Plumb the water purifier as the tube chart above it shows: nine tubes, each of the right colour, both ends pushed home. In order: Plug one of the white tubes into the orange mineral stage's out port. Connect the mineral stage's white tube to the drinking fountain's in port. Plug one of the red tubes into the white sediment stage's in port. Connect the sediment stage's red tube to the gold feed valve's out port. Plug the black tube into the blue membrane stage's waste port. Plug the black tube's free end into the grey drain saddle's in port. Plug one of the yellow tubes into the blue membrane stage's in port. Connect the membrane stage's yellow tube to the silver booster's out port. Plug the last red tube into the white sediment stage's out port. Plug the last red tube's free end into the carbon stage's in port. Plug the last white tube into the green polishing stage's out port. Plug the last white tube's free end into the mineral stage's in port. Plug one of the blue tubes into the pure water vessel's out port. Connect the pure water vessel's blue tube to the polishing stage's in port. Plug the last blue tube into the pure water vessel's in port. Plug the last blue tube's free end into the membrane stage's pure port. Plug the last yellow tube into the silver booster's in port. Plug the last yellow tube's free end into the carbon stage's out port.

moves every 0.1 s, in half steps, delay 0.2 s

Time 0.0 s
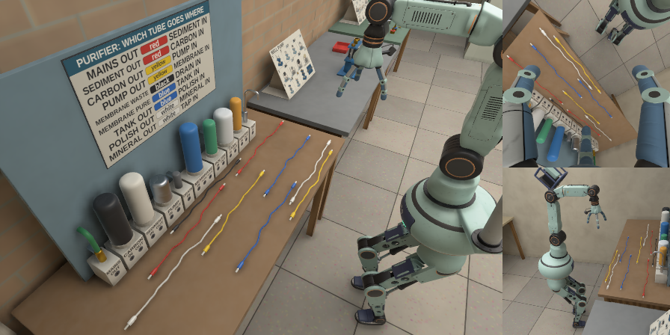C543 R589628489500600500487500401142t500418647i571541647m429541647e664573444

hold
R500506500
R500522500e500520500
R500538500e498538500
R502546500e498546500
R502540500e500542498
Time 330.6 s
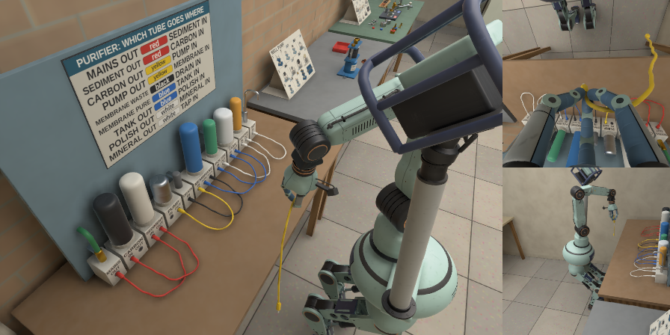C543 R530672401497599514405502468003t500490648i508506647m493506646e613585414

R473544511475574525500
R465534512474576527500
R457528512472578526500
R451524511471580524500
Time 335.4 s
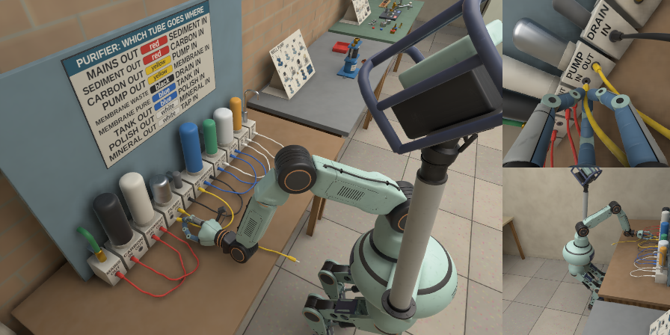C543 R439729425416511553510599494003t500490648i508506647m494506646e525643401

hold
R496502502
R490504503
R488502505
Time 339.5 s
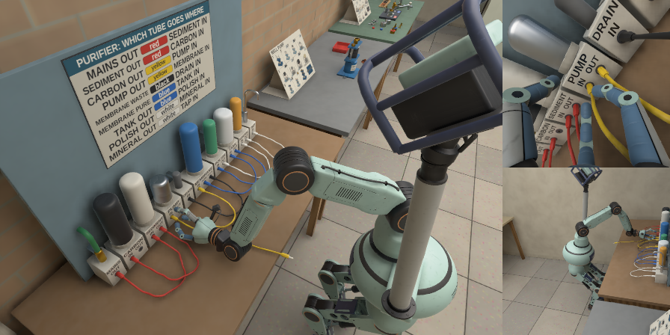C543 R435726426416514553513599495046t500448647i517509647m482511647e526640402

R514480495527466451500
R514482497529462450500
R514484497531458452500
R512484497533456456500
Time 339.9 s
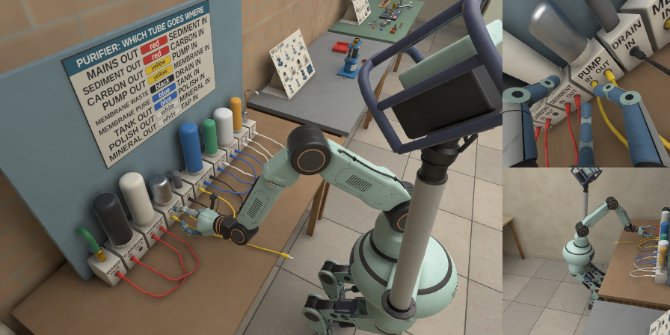C543 R439720424414532541540590515047t500448647i518510647m482511647e535624406

R512484495532452458500
R512484495530452460500
R512484497526454463500
R510484497522456467500
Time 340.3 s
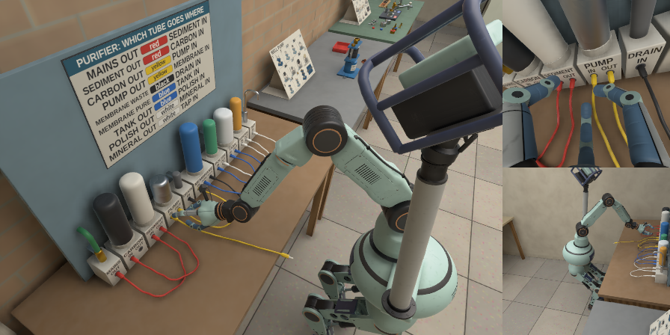C543 R442717423418553523556565551047t500448647i518511647m482511647e545614411

R510484495518456469500
R510486495514458469500
R508488496514462471500
R504492496515462475500
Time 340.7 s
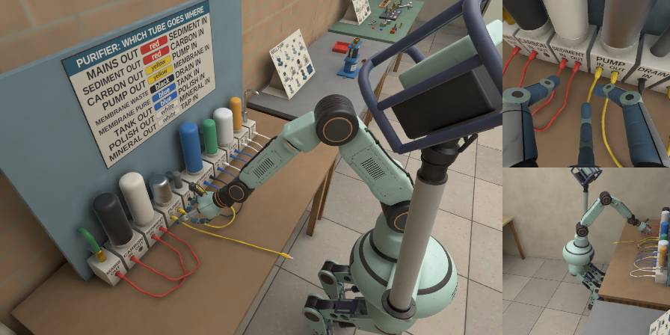C543 R445714421430571506546538581047t500448647i518511647m482511647e551608414

R498498498519458475500
R492506502523450475500
R488512505525444477500
R488514505527440479500
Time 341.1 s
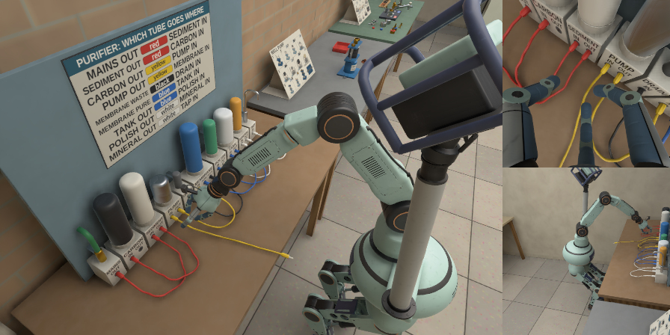C543 R446713420443582498527521594047t500448647i518511647m482511647e551609415

R488514505529436478500
R486514505529434478500
R484514505527432478500
R486514505525434477500
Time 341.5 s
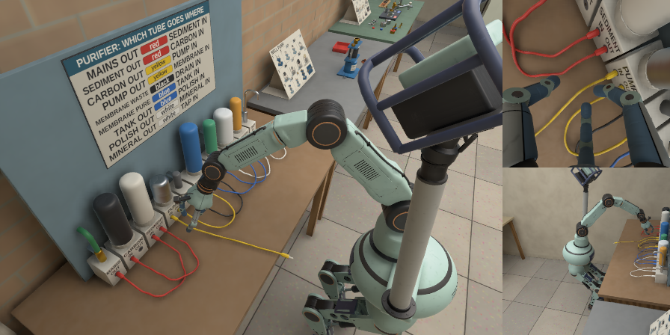C543 R444717422463593494478497597047t500448647i518511647m482511647e542617416

R486514505523436475500
R486516505521440475500
R486522503517446477500
R490530503515456481500
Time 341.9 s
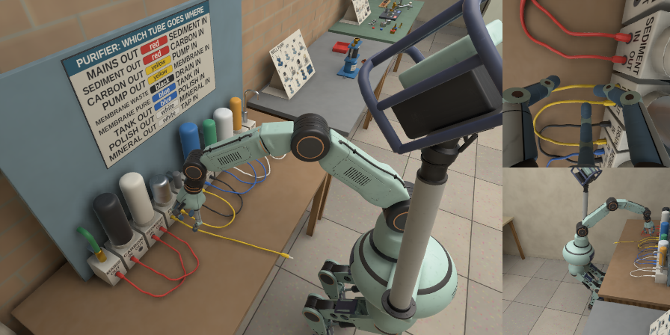C543 R441720423482598498433489574047t500448647i518511647m482511647e533630415

R494542502509472488500
R496552500504488494500
R498546500502496498500
R500532500
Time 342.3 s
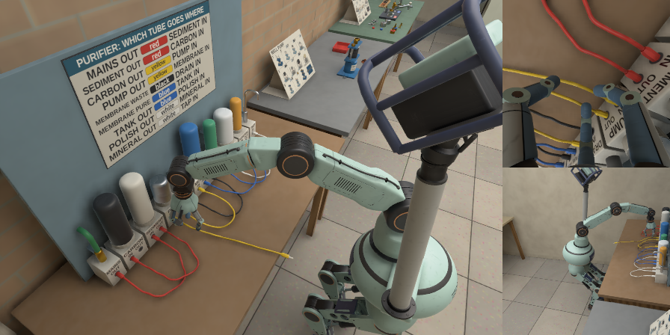C543 R440727423494600503414493551047t500448647i518511647m482511647e527641414

R500516500
hold
hold
hold
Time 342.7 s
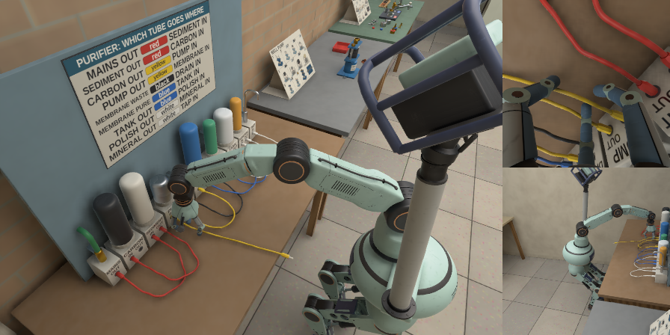C543 R440733424494600504414493550047t500448647i518511647m482511647e526643414

Ri492495500m508495500
hold
Ri491495499m509494499
Ri492495498m508495498
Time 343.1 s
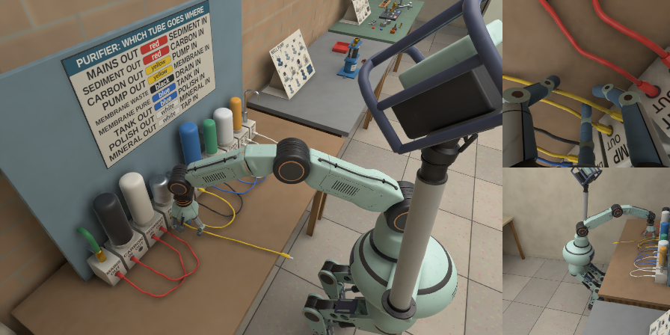C543 R440733424494600504414493550040t500448647i513508647m487508647e526643414

hold
hold
hold
Ri498500500
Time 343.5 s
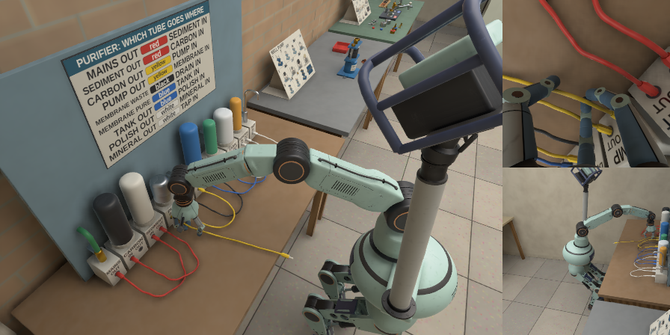C543 R440733424494600504414493550029t500448647i507503646m493503646e526643414

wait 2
R506492492498504498500
R515484483496506496500
R526474471494510492500
R536466460493514490500
R549464451491514487500
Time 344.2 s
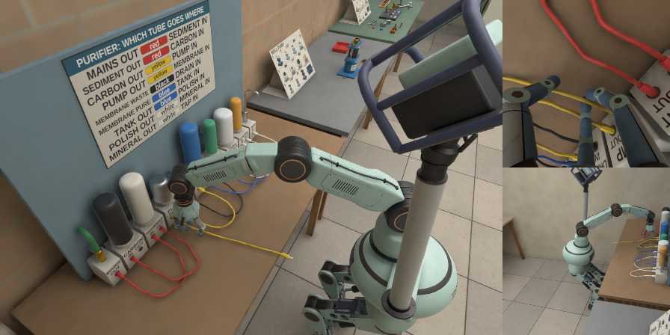C543 R443730420497600502416497554029t500448647i506504646m493504646e527640413

R559466445491512487500
R572474438491508487500
R584484431491504487500
R590490429493502488500
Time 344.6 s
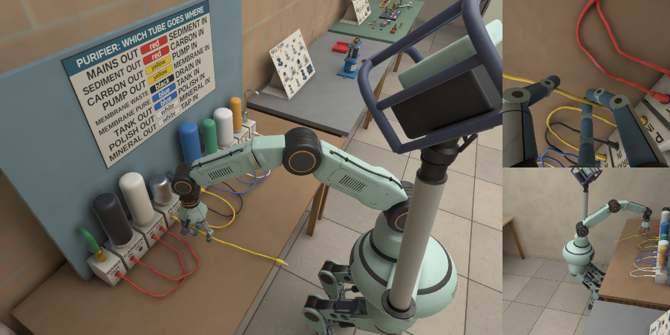C543 R453724410505600496421506561030t500448647i506504646m492506647e531632411

R592492427493502488500i499499499
R592492425491500487500
R588494429489498487500
R582502436487498483500
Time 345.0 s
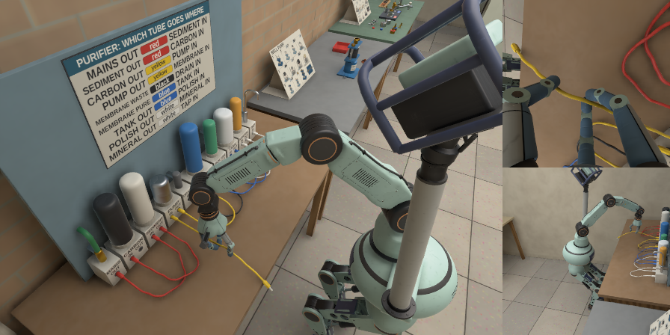C543 R476722392513599489423517562029t500448647i506503646m493504646e542616405

R577512440481500477500
R569518444478500471500
R561520451474500464500
R546518463468500456500
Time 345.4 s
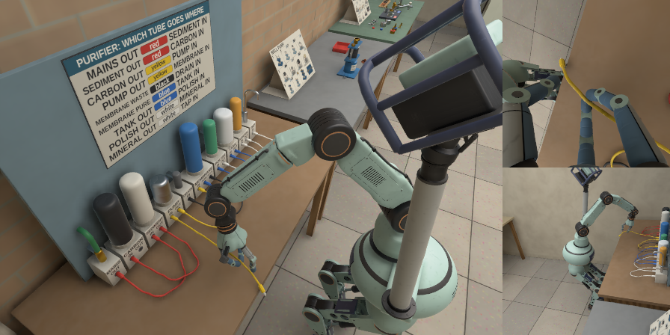C543 R493723378528593478427536558030t500448647i506505646m493505646e545613403

R534516474465502452500
R523516481461502450500
R521516483459500450500
R515514489464500460500
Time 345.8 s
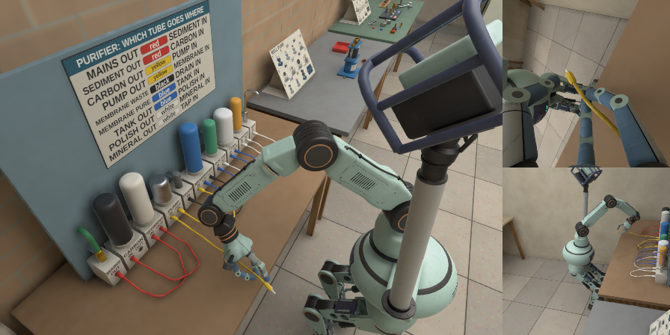C543 R501726371553575459442567547029t500448647i506504646m493504646e537622404

R510510493476500473500
R506506498487500487500
hold
R500500500
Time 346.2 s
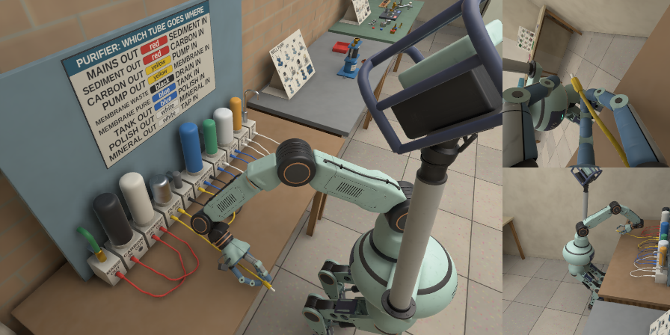C543 R505727369569548446463588530029t500448647i507504646m493504646e527638406

hold
hold
hold
hold
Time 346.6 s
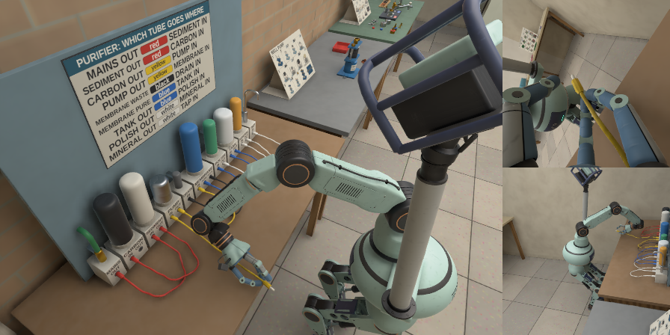C543 R505728369569547445463588529029t500448647i507504646m493503646e527640407

hold
Rt500521500i497499498m503499498
Rt500512504
Rt500513503
Rt500515501i498499499
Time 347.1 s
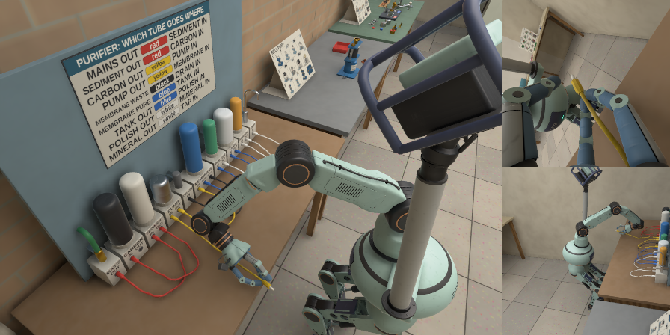C543 R505728369569547445463588529021t500458648i506503645m494503645e527639407

Rt500519499
Rt500520497
Rt500520496
Rt500520494
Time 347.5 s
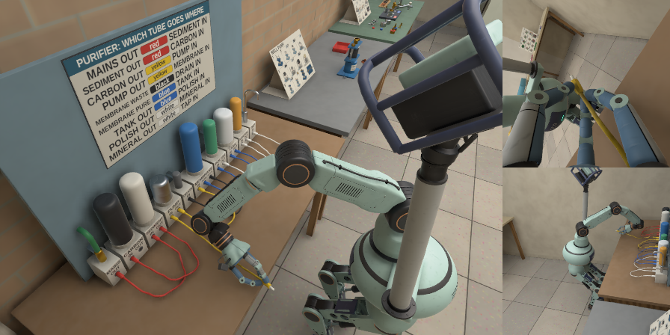C543 R505728369569547445463588529010t500474650i506503645m494503645e527639407

Rt500521492
Rt500523489
Rt500525486i497495498
Rt500527482i495489496m504492497
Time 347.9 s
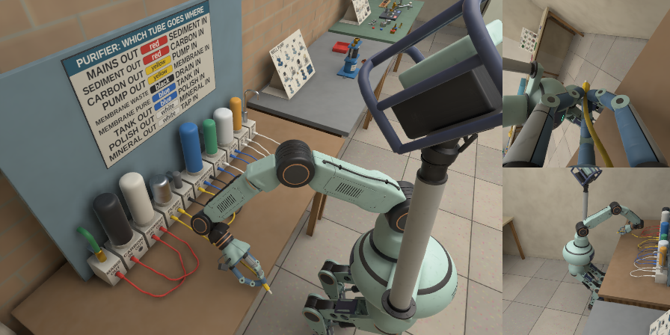C543 R505728369569547445463588529003t500489648i506507646m494506646e527640407

R498498500500502500500t500527480i493484493m506486495
R494494498506508502500t500526480i492480491m506482494
R488486497514516507500i492480490m506481493
R476474495523530515500t500526480i491480489m506481492
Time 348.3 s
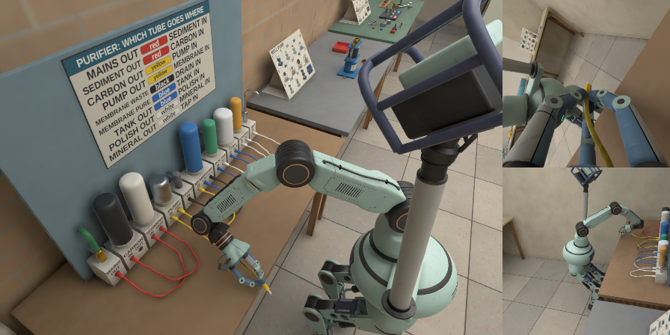C543 R505727369568548445463588530002t500492648i506508646m494507645e527638407

R467464490531544522500
R461456488535554522500
R457452488533562522500
R455452487529566522500
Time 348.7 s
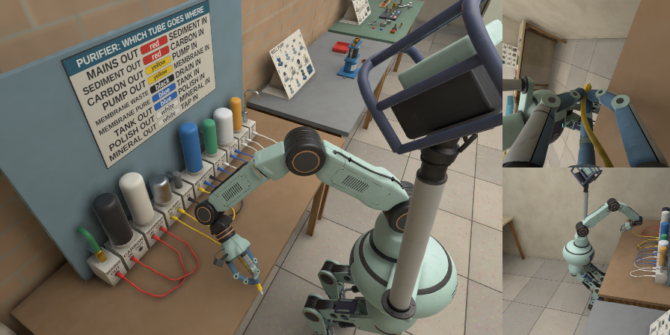C543 R499723367551563441463578551001t500490647i506506646m494504645e534627408

R453454487527570522500
R453458487521572519500
R451460487515572519500
R446468493509572519500
